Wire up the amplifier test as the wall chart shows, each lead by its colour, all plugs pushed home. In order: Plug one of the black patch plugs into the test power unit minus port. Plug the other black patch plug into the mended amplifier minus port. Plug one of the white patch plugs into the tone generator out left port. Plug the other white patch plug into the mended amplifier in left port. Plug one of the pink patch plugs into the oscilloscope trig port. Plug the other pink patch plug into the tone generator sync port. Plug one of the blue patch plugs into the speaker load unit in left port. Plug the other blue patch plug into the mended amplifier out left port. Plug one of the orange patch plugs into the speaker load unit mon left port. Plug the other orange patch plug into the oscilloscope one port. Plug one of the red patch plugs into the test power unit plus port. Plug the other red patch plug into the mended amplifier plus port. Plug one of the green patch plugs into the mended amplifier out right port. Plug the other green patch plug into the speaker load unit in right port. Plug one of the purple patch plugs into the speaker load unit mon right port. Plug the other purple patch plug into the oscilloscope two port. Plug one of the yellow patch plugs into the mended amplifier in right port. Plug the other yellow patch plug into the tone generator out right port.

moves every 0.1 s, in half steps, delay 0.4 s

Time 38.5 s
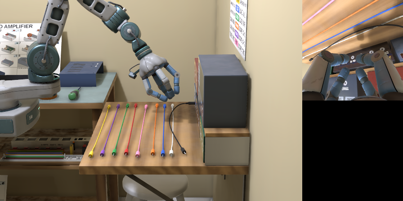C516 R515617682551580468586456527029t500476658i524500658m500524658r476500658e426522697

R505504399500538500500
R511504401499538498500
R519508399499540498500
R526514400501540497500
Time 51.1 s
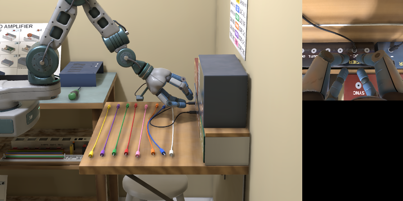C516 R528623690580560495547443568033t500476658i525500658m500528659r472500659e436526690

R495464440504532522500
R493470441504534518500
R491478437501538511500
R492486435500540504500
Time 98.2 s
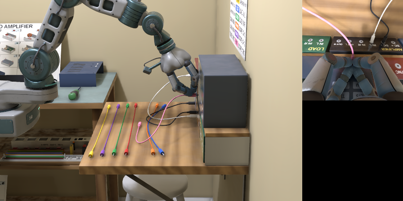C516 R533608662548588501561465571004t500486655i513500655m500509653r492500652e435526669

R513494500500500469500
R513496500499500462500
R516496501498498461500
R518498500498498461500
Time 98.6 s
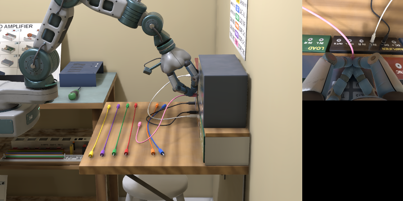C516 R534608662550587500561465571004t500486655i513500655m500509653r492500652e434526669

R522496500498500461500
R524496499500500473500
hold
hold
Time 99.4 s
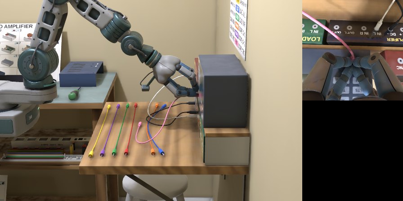C516 R535608662578562500543445572005t500485655i513500655m500509653r492500652e428523668

R504500500t500496501i503500500m500508503r491500503
R502500499t500491503i510500503m500514505r484500506
R498500501t500489503i512500503r486500505
R498498501t500490503i513500503m500514505r487500505
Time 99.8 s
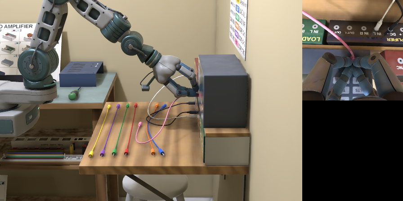C516 R535608662579562500543445572005t500485655i513500655m500509653r492500652e428523668

R494488501t500496501m500513505r487500505
R484474499t500501500i501500500m500513505r487500505
R467460501i498500500m500512504r488500504
R453454504499498503500m500505502
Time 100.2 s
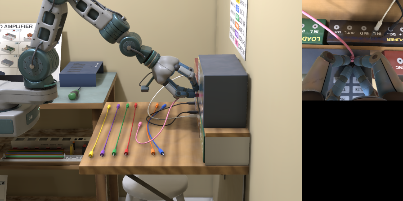C516 R534608662580561500542445572017t500478657i520500657m500514654r486500654e427523668

R457464504498488510500i498500500m500498499r501500500
R470480504497478517500m500495499r504500499
R477492503498472523500r505500499
R476494505496468524500m500497499r503500499
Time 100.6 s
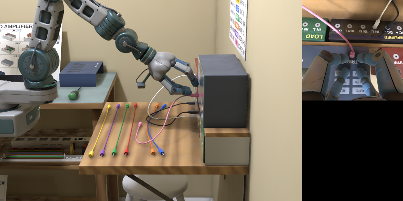C516 R531603662580560500542445572033t500476658i526500658m500527659r474500658e421521669

R474494506496468524500
R475496504498468523500
R471498505497466517500
R470498506498464510500
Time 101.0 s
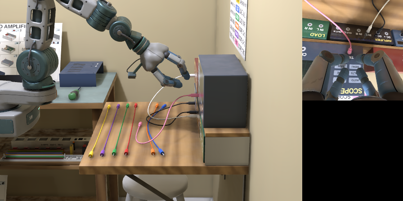C516 R523598663573568509538450578030t500476658i524500658m500525658r474500658e413519666

R468498507500464504500
R466500508501462502500
R466500508501460502500
R468500507500460500500
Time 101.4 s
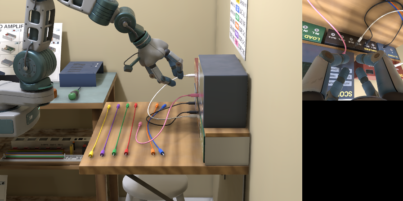C516 R518598664559578520528456585029t500476658i524500658m500524658r476500658e414520661

R470504506500462500500
R470504506501462502500
R470506508501462502500
R471510505502462499500
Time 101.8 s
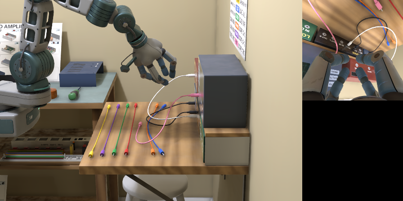C516 R510597667548580536503458591029t500476658i524500658m500524658r476500658e415520655

R469518509502462499500
R466530508501462502500
R465552511501462502500
R465572511500462500500
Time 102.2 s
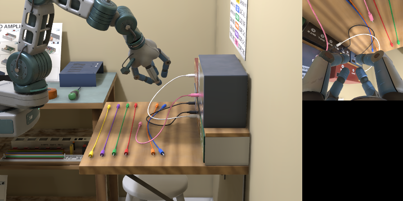C516 R503598669536580547478458588029t500476658i524500658m500524658r476500658e417522650

R464582509500464500500
R469582509500466500500
R479572506500476500500
R488556504500486500500
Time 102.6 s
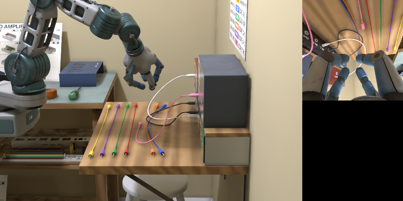C516 R496605671522580556454458578029t500476658i524500658m500524658r476500658e423524645

R494532501498494501500
R497514499
hold
R500500500500500500500
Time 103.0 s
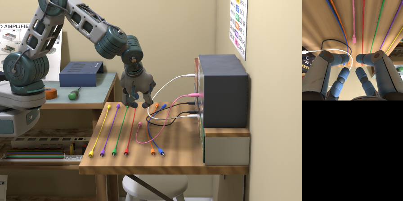C516 R489621673508580560437457565029t500476658i524500658m500524658r476500658e431530641

hold
hold
R500522509
R500544518500502500500
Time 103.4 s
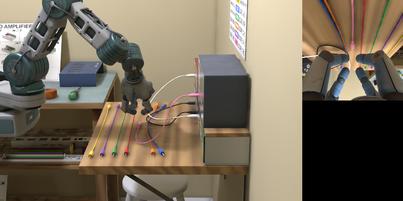C516 R488626673506580560435457563029t500476658i524500658m500524658r476500658e433531640

R500550518
R500542509
R498532501
R500522500
R500516500
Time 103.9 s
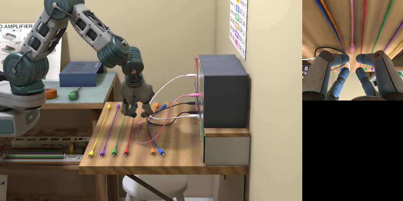C516 R488630675506580560435457563029t500476658i524500658m500524658r476500658e435532641

R500512500
R500510500
R500512500
Rt500504501i497500501m500495500r505500500
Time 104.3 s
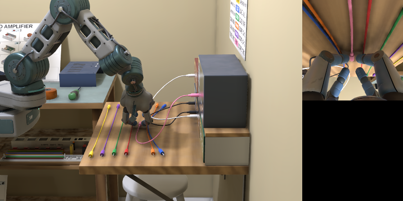C516 R488638676506580560436457563029t500476658i524500658m500524658r476500658e438535640

Rt500503501
Rt500503501i498500501m500495500r505500500
Rt500500501
Rt500509496i487500494m500485493r515500493
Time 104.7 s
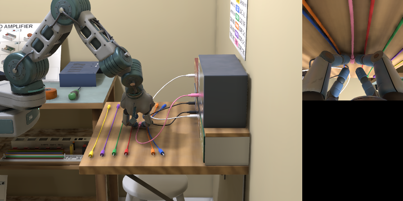C516 R488639676507580560435458563026t500479657i521500656m500524658r476500658e439536640

Rt500518490i474500484m500473483r527500483
Rt500521487i470500480m500470480r530500480
Rt500517490i474500484m500481487r519500487
Rt500515491i476500485m500483489r517500489
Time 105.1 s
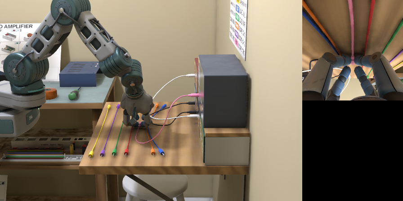C516 R488639676507580560435458564017t500483657i518500657m500519658r481500658e439536640

Rt500515492i476500486
Rt500518490i472500482m500480486r521500486
Rt500522486i466500476m500474480r526500480
Ri466500475m500473479r527500479
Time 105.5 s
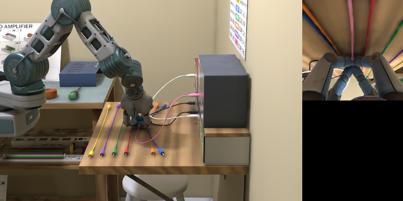C516 R488640676507580560436458564004t500486655i515500655m500509653r491500653e439536640

Rt500523485i466500475r527500479
Rt500521486
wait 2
R499494503
R497484504
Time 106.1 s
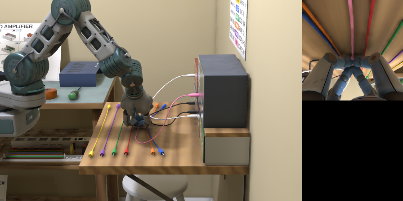C516 R488640676507580560436458564002t500487655i513500655m500508652r491500653e439536640

R499476503t500520488i470500479m500476482r525500482
R500472500t500514492i477500486m500483489r518500489
R502466499t500509496i485500492m500491495r510500495
R500464500t500508496i486500492m500492495r509500495
R500472500
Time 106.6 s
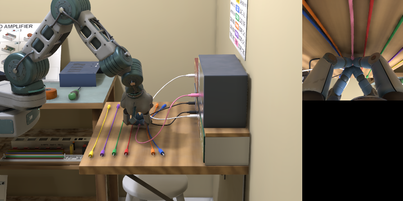C516 R488638676506580560436457564002t500487655i514500655m500508652r491500653e438535640

R500484500i486500492
R500494500
hold
hold
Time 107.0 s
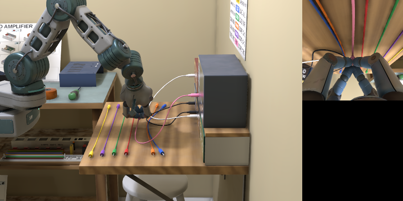C516 R488631676506580560436458564004t500486655i514500655m500509653r490500653e435532641

hold
hold
hold
hold
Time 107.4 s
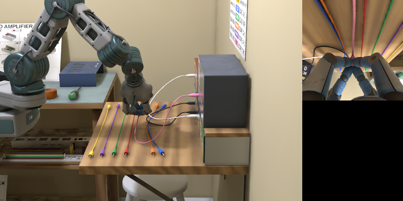C516 R488629676506580560436457564004t500486655i514500655m500510653r490500653e434532642

hold
hold
hold
hold
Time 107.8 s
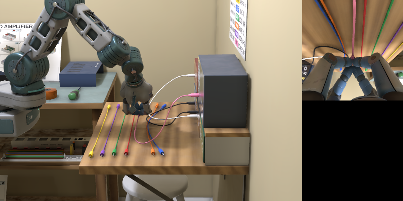C516 R488629676506580560436457564004t500486655i513500655m500510653r490500653e434532641

hold
hold
hold
hold
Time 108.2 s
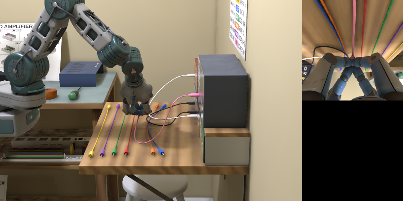C516 R488629676506580560436457564004t500486655i513500655m500510653r490500653e434532641

R504474503500502500500
R509450504500504500500
R513450509498516501500
R518468513498530501500t500510495i485500491m500488493r512500493
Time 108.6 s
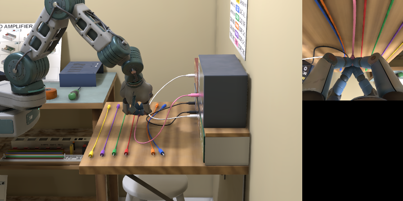C516 R488629676506580560436457564004t500486655i513500655m500510653r490500653e434532641

R521480516498538501500t500509495i486500492m500490494r510500494
R526484516496540502500i487500493
R529484517496540502500t500512494i483500490m500487492r513500492
R528484520496538500500t500514492i479500487m500483489r517500489
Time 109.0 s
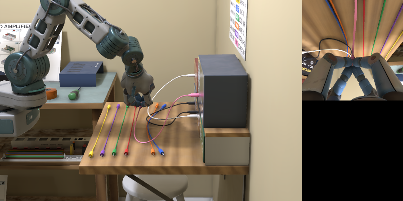C516 R491621677511580559442458569004t500486655i513500655m500510653r490500653e431529644

R527484518498538501500t500517490i475500484m500480486r521500486
R527484518498538501500t500519488i472500480m500477483r524500483
R527486518496538502500t500521486i469500477m500474480r526500480
R528484520496538502500t500522485i467500475m500472478r528500478
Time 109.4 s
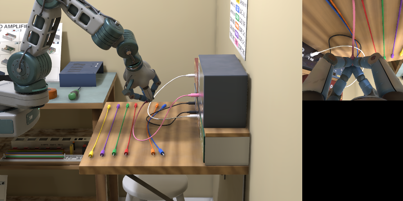C516 R496618681526582551464459584004t500486655i513500655m500509653r490500653e425524650

R528484520497540504500m500473479
R528484520497540504500
R528484520496538502500
R528484520496538502500
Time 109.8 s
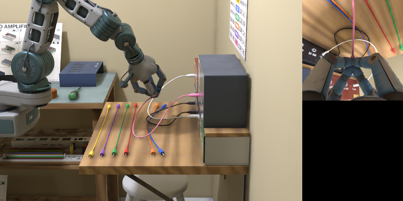C516 R503615684538583541489460591003t500486655i513500655m500509653r491500653e420521658

R529484519498540501500
R529486519498540501500
R528486520497538504500
R528484520497538504500
